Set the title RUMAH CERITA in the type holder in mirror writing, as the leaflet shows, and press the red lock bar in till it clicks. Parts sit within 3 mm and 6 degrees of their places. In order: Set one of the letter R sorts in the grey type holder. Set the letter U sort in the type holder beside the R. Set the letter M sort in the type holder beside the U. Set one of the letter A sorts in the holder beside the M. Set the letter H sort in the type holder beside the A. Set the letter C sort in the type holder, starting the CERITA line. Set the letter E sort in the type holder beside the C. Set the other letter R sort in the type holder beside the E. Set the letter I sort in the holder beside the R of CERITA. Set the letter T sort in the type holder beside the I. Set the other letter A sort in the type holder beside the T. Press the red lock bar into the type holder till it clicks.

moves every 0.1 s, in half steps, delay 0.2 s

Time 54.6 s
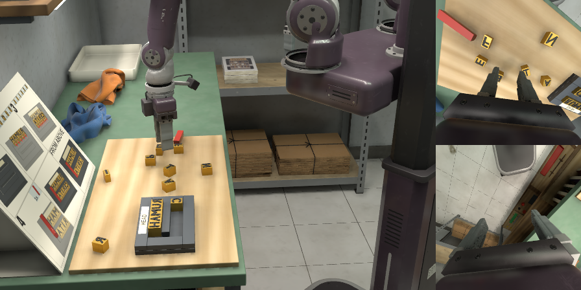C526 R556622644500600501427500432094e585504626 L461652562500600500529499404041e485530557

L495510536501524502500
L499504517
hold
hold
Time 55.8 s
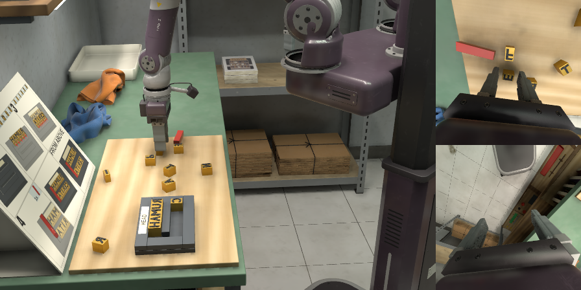C526 R556622644500600500427500432094e585504626 L457661576500600500497500400041e482539567

hold
hold
L502498499500500500480
hold
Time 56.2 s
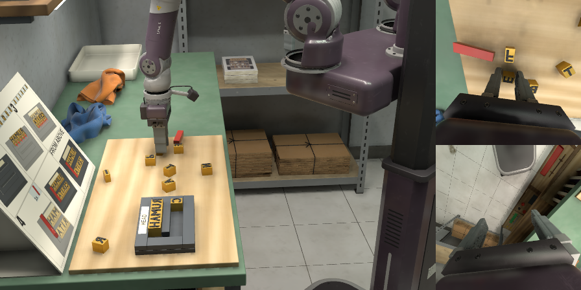C526 R556622644500600500427500432094e585504626 L458663576500600500497500400032e482541567

hold
hold
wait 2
L503478500
L503458497500502500500
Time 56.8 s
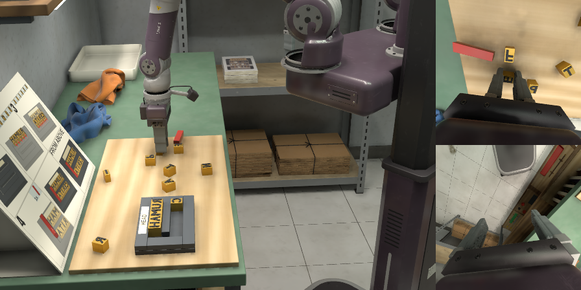C526 R556622644500600500427500432094e585504626 L458663576500600500497500400025e482541567

L505450485500508500500
L510452465500518500500
L513462433500536500500
L520474404500552500500
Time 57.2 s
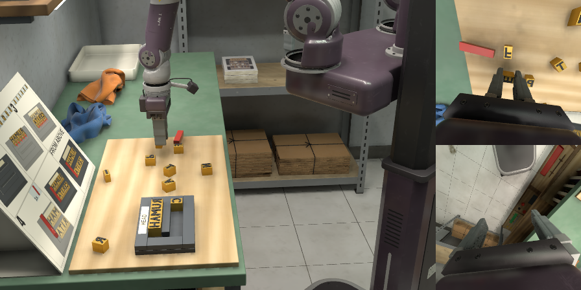C526 R556622644500600500427500432094e585504626 L458656575500600500494500400025e484535565

L524488387500560500500
L525496383500562500500
L525498383499564498500
L525498383497564500500
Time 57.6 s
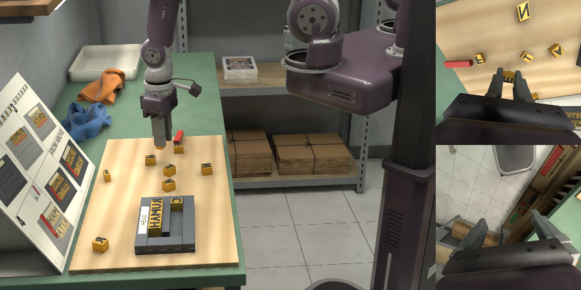C526 R556622644500600500427500432094e585504626 L461650557500600501461501408025e486528552

L525498383498564501500
L526500380498564501500
L526500380497564500500
L525502383497562500500
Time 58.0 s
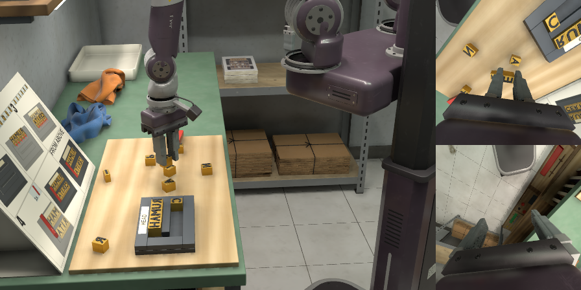C526 R556622644500600500427500432094e585504626 L466650532500600502423501436025e487527534

L523506393498558501500
L519510409498550501500
L515510434497536500500
L510506460497522500500
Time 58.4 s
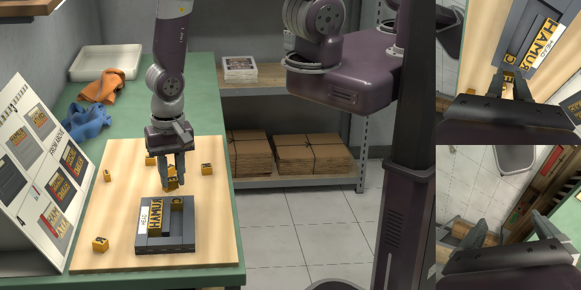C526 R556622644500600500427500432094e585504626 L470651507500600501403500477025e491528516

L506502482
hold
hold
hold
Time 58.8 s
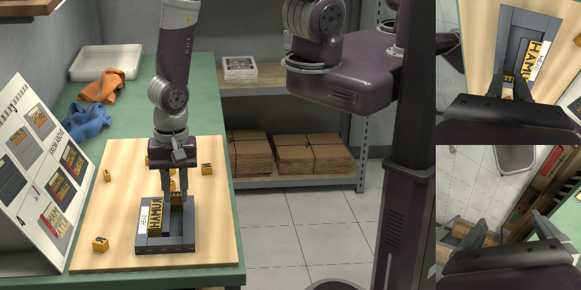C526 R556622644500600500427500432094e585504626 L472653497500600500400500495025e493530509

hold
hold
L500500500
hold
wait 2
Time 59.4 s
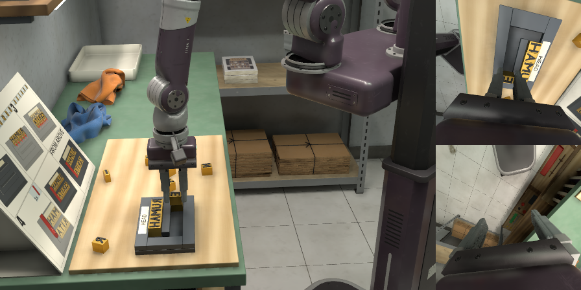C526 R556622644500600500427500432094e585504626 L472653497500600500400500495025e493530509

hold
L503502503500502500500
L503506503
L501508502
L503510500
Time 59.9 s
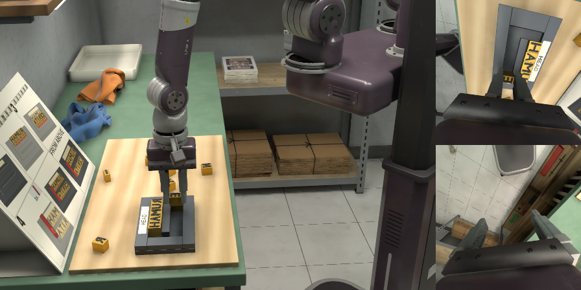C526 R556622644500600500427500432094e585504626 L472654497500600500400500495025e492531509

L504510502
L503508500
L501508502
L501510502
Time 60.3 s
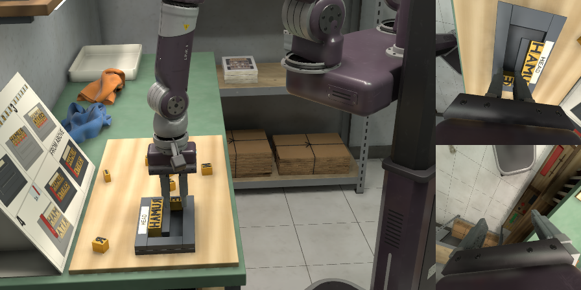C526 R556622644500600500427500432094e585504626 L472657497500600500400500495025e491533509

L503508503
L501508504
L501506504
L501502504
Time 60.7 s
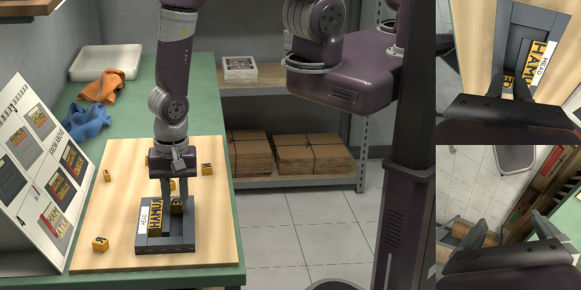C526 R556622644500600500427500432094e585504626 L472659497500600500400500495025e491535508

L501502504
L501502504501500502510
L501502504503500500507
L501500502
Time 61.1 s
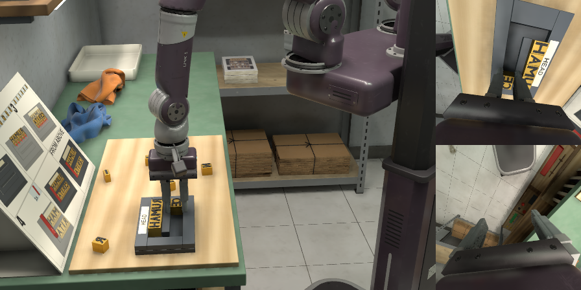C526 R556622644500600501427500431094e585504626 L472660498500600500400500495025e490536509

L502498499500500500500
L503498500
hold
hold
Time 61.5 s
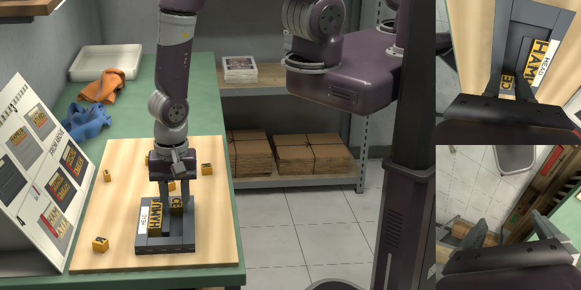C526 R556622644500600500427500432094e585504626 L472660498500600500400500495032e490536508

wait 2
L503482500
L499466498
L488462489500504500500
L472468477500512500510
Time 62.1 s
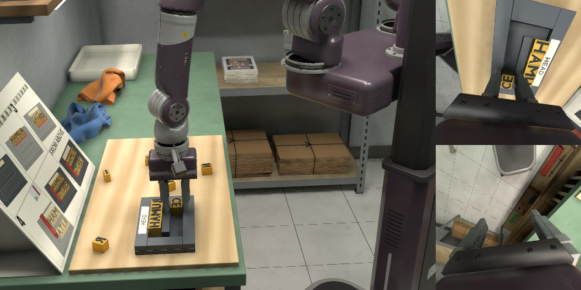C526 R556622644500600500427500432094e585504626 L472659498500600500400500495032e490535509

L444476456500522500500
L417484437500530500500
L403496425500534500500
L402504423498534501500
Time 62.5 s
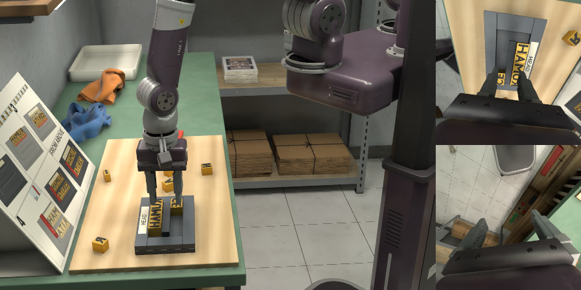C526 R556622644500600500427500432094e585504626 L465652493500600500400500504042e491532508

L410512430498532501500
L422516440498528501500
L446516459500520503500
L468510475498512504500
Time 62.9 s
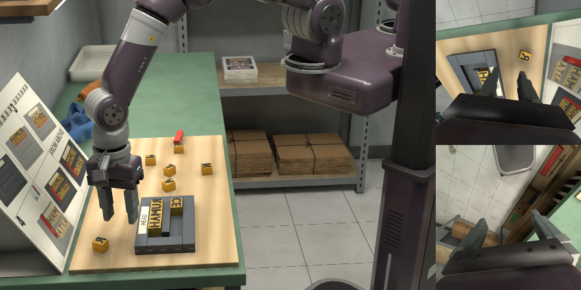C526 R556622644499600500427500432094e585504626 L444653477501600500404501529042e485545503

L487504488498506504500
hold
L502498499498500501500
hold
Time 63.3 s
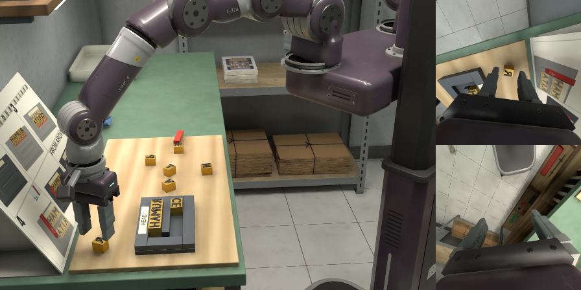C526 R556622644500600500427500432094e585504626 L436656471500600500408500539042e482555500

L501500502
hold
hold
L501508502
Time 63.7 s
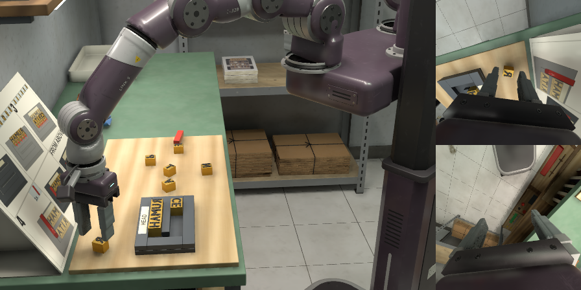C526 R556622644500600500427500432094e585504626 L436656471500600500408500539042e482555500

L501520504
L501526504
L501526502500500500490
L503518500
